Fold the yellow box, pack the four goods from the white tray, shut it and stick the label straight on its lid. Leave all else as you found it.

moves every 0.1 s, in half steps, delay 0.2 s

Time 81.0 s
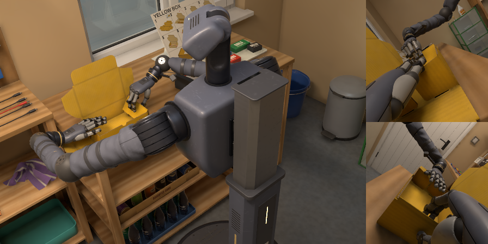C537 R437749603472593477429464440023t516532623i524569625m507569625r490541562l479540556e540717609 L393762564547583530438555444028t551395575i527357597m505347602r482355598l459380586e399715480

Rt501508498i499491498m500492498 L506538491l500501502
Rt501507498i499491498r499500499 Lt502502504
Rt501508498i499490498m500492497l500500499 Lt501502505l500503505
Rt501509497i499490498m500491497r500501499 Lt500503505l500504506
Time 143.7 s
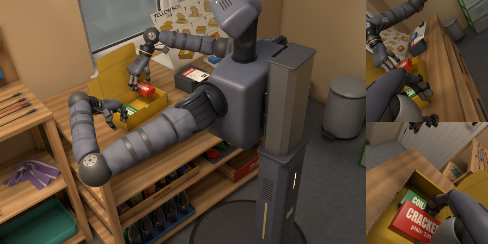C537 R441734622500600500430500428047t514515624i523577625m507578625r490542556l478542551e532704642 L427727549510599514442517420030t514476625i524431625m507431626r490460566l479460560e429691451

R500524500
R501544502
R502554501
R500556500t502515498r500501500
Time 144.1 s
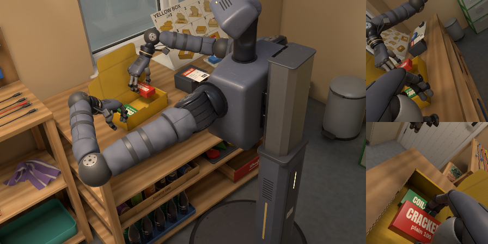C537 R441736622500600500431500428047t514515624i523577625m507578625r490542556l478542551e533705642 L427727549510599514442517420030t514476625i524431625m507431626r490460566l479460560e429691451

R500556500
R500552500
R500542500
R502530501
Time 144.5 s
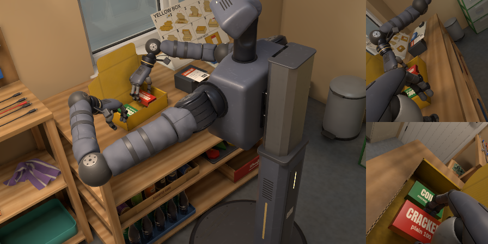C537 R441748622500600500431500428047t515515624i523577625m507578625r490543556l478542551e534711640 L427727549510599514442517420030t514476625i524431625m507431626r490460566l479460560e429691451

R501516498
hold
R500498500
hold
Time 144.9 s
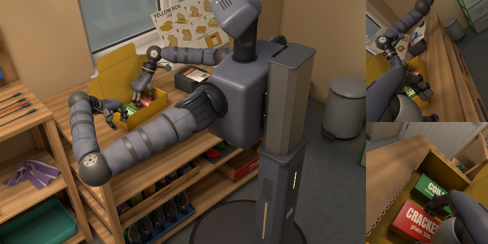C537 R441755622500600500431500428047t515515624i523577625m507578625r490543556l478542551e534714638 L427727549510599514442517420030t514476625i524431625m507431626r490460566l479460560e429691451

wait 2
Rt500507500i500496500m500497500
Rt500501500i500499500m500499500
R500498500t500499500i500501500m500501500
R500490500t500498500i500503500m500503500
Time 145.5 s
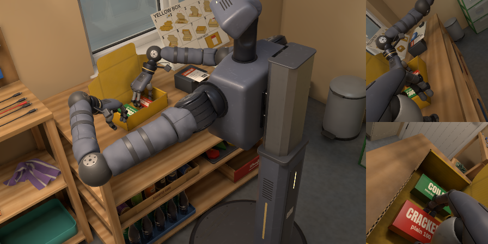C537 R441755622500600500431500428048t515514624i524578625m507578625r490543556l478542551e534714638 L427727549510599514442517420030t514476625i524431625m507431626r490460566l479460560e429691451

R500458500t500497500i500504500m500504500
R500424500t500495500i500505500m500505500r500499502l500499501
R502410501t500496500i500504500r500500504l501498505e493456519
R507416504t500498500r500499504l500499503
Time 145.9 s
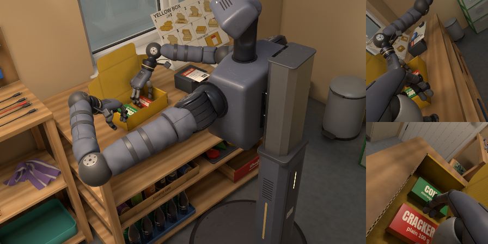C537 R441752622500600500431500428054t515512624i524580625m507581625r490543556l478542551e534712639 L427727549510599514442517420030t514476625i524431625m507431626r490460566l479460560e429691451

R525438521501504498500r500497504l501499505
R548462539501508498500r500498504l500500503
R566480557498512499500r500499505l500500502
R576492563498514499500l500500502
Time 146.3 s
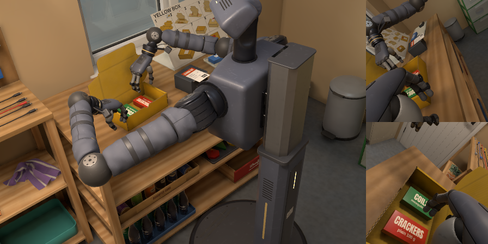C537 R445733625500600501429501429061t515508624i524584625m507584625r490540562l478540556e535704643 L427727549510599514443517420030t514476625i524431625m507431626r490460566l479460560e429691451

R578496566500514500500
R576498565500516500500
R572498564500520500500l501499501
R568498563498522499500e578490518
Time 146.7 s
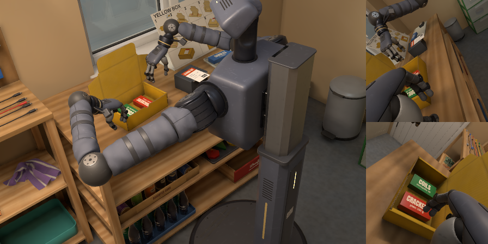C537 R461731639500600500422500437061t515508624i524584625m507584625r490540566l478540559e551705650 L427727549510599514442517420030t514476625i524431625m507431626r490460566l479460560e429691451

R562500562499528498500
R556500562501532498500
R552500561500534500500
R550500561500536500500
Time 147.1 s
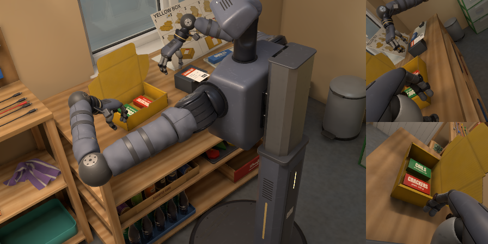C537 R476731653500600500411500454061t515508624i524584625m507584625r490540566l479539559e569704654 L427727549510599514442517420030t514476625i524431625m507431626r490460566l479460560e429691451

R550500561500536500500
R550502561500536500500
R552502561500536500500
R552500561500536500500
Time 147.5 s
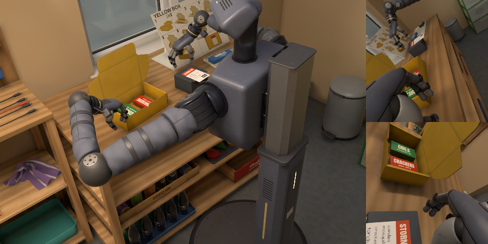C537 R487731666500600500402500479061t515508624i524584625m507584625r490540566l479539559e583702654 L427727549510599514442517420030t514476625i524431625m507431626r490460566l479460560e429691451

R550500561501536498500
R550500561501536498500
R550500561502534501500
R552500561502534501500
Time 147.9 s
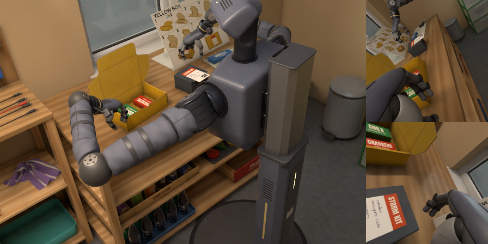C537 R499732679500600499400500507061t515508624i524584625m507584625r490540566l479539559e594699653 L427727549510599514442517420030t514476625i524431625m507431626r490460566l479460560e429691451

R552502561500536500500e535474495
R550502561500536500500e531478494
R550500561500536500500e524484494
R550500561500536500500
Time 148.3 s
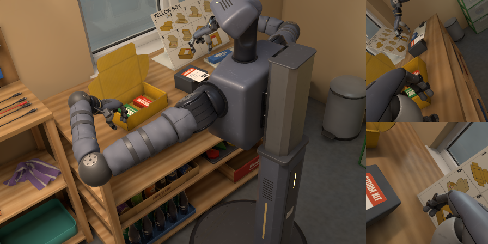C537 R510732693500600500406500533061t515508624i524584625m507584625r490540566l479539559e603694651 L427727549510599514442517420030t514476625i524431625m507431626r490460566l479460560e429691451

R552500561501536498500
R551500559501536498500
R550500561502536501500
R550500561502536501500
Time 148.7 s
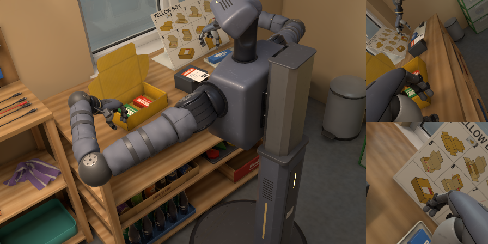C537 R522732706500600499418500558061t515508624i524584625m507584625r490540566l479539559e608691650 L427727549510599514442517420030t514476625i524431625m507431626r490460566l479460560e429691451

R552500561501536498500
R547500556501534498500
R528500534500520500500
R510500511
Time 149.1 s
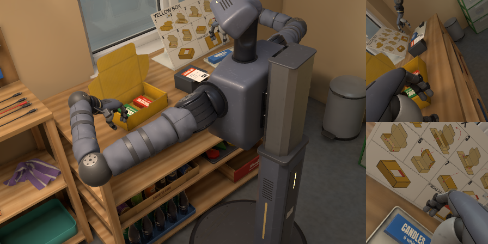C537 R533732719500600499437500578061t515508624i524584625m507584625r490540566l479539559e609690649 L427727549510599514442517420030t514476625i524431625m507431626r490460566l479460560e429691451

hold
hold
hold
R499530502
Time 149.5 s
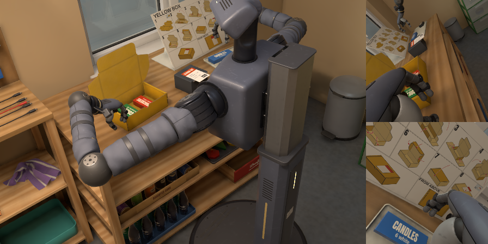C537 R535732722500600499441500581061t515508624i524584625m507584625r490540566l479539559e609690649 L427727549510599514442517420030t514476625i524431625m507431626r490460566l479460560e429691451

R499558502
R500568500
R500562500
R500554500
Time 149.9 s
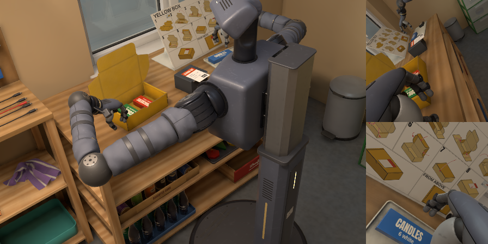C537 R535740722500600500441500581061t515508624i524584625m507584625r490540566l479539559e609692649 L427727549510599514442517420030t514476625i524431625m507431626r490460566l479460560e429691451

R501546498
R501542498
R500540500
R500526500
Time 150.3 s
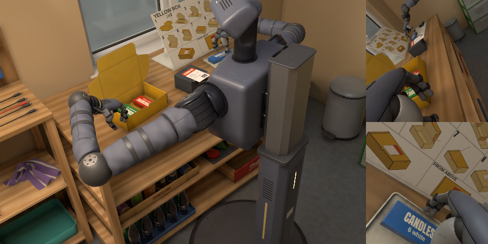C537 R535751722500600499441500581061t515508624i524584625m507584625r490540566l479539559e608695649 L427727549510599514442517420030t514476625i524431625m507431626r490460566l479460560e429691451

hold
hold
R500498500
hold
hold
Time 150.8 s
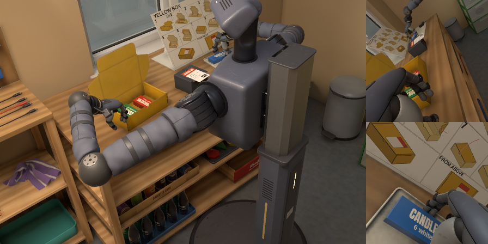C537 R535756722500600500441500581061t515508624i524584625m507584625r490540566l479539559e607697648 L427727549510599514442517420030t514476625i524431625m507431626r490460566l479460560e429691451

Rt500509500i500491500m499491500
Rt500512500i500488500m499488500
Rt500512500i500489500m500489500
Rt500502500i499500500m500500499
Rt501508499i499499500m500499499r500500498l500500498
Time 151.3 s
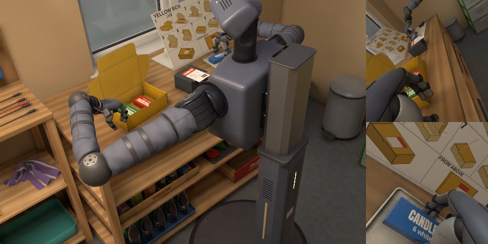C537 R535756722500600500441500581047t515515625i524577625m506577626r490540566l479539559e607697648 L427727549510599514442517420030t514476625i524431625m507431626r490460566l479460560e429691451

Rt501514498i499496499m500496498r500500497
R500480500i500494499m500494498r500500497l501500497
R500444500t501515498i500491499m500491498r500500497
R500416500r500500497l501501498
R499410498r500500497l500500498e507468504
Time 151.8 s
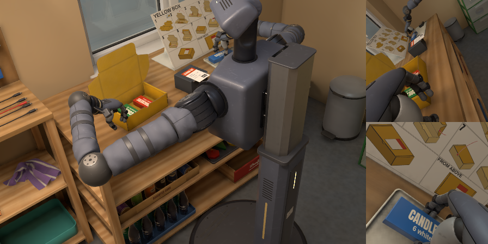C537 R535753722500600499441501581046t515516624i523577625m506577625r490540563l479539557e608697648 L427727549510599514442517420030t514476625i524431625m507431626r490460566l479460560e429691451

R492422490500496500500r500500497l500500498
R483440479500488500500
R470462465500478500500r500501497l500501498
R459482452500470500500
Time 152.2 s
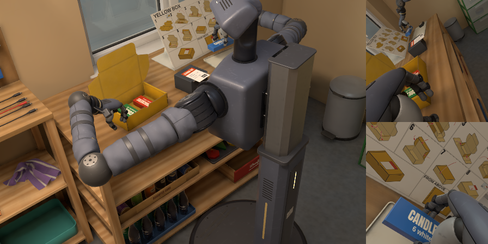C537 R534735721500600500439500579045t515516625i524576626m507576625r490540559l479540554e609691649 L427727549510599514442517420030t514476625i524431625m507431626r490460566l479460560e429691451

R451494442500466500500
R448498437500464500500r500501499l500501499
R448498437500464500500
R448498439500464500500
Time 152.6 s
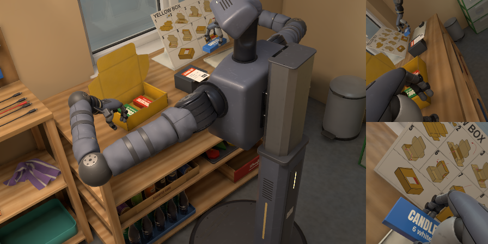C537 R525732710500600500423500564045t515516625i524576626m507576625r490541557l478541552e609690649 L427727549510599514442517420030t514476625i524431625m507431626r490460566l479460560e429691451

R448498439498464501500r499502499
R448498437498464501500
R448498437500464500500
R448496439500464500500
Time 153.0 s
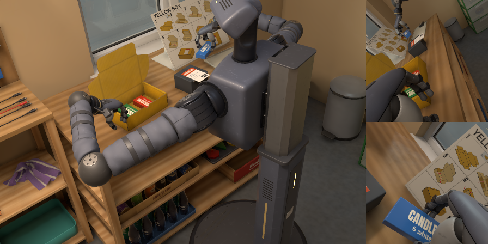C537 R513732696500600500408500540045t515516625i524576626m507576625r490542556l478542551e606693650 L427727549510599514442517420030t514476625i524431625m507431626r490460566l479460560e429691451

R450498439500464500500
R448498437500464500500e463512509
R448498437498464499500e459514508
R448498437498464501500e452514508
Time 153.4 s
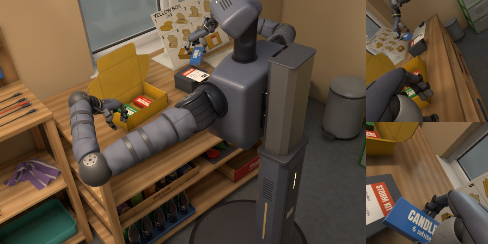C537 R502732683500600501401500514045t515516625i524576626m507576625r490543556l478542551e599697652 L427727549509599514442517420030t514476625i524431625m507431626r490460566l479460560e429691451

R450498439499464502500
R450498439500464500500
R448498437500464500500
R448498437500464500500
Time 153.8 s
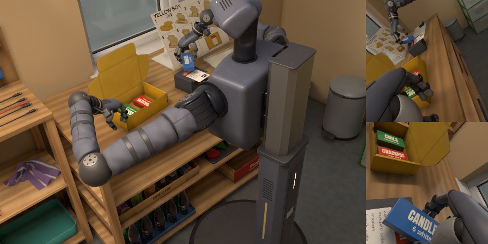C537 R490731670500600500401500486045t515516625i524576626m507576625r490543556l478542551e589700654 L427727549509599514442517420030t514476625i524431625m507431626r490460566l479460560e429691451

R450498439500464500500
R448498439498464499500
R446498436498466499500
R444498436499470502500
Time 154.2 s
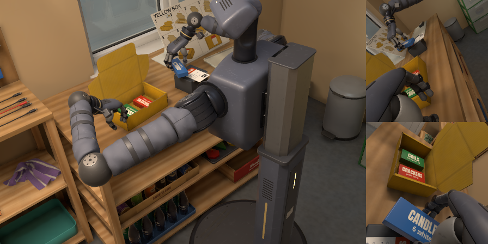C537 R479731656500600500409500459045t515516625i524576626m507576625r490543556l478542551e576703654 L427727549509599514442517420030t514476625i524431625m507431626r490460566l479460560e429691451

R439500434499476502500
R433502433500482500500
R429504432500486500500e422498482
R425504431500488500500
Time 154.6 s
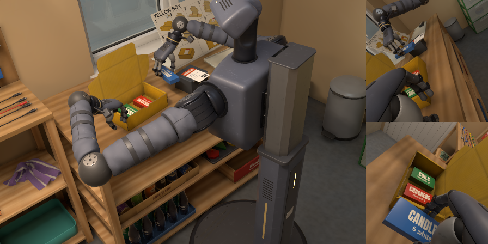C537 R465731642500600500419500441045t515516625i524576626m507576625r490543556l478542551e561705652 L427727549509599514442517420030t514476625i524431625m507431626r490460566l479460560e429691451

R423504430500490500500
R424504428501492502500
R426504429501492502500
R425504431499492502500
